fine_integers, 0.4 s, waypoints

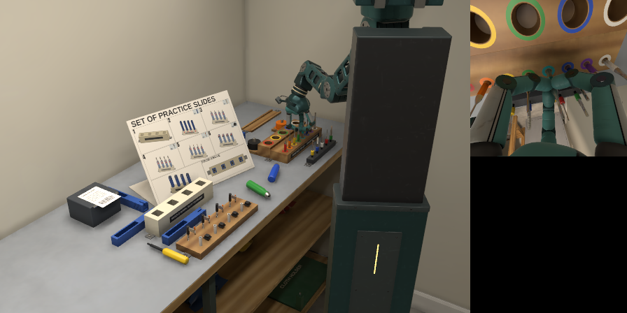R 550 181 71, 8 -18 -98, 39 -90 19, 3, tips 0 -3 139, 12 7 137, -11 7 137. Base. Camera -1316 272 922, 88 8 -46, 8 -100 -2
55015,18139,7074,28895,6029,646,266,0,-252,13893,1152,665,13696,-1132,654,13689,0,0,0

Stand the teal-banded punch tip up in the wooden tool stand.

55015,18139,5874,28897,6035,653,0,0,351,13558,-49,264,12805,167,254,12694,2,0,2
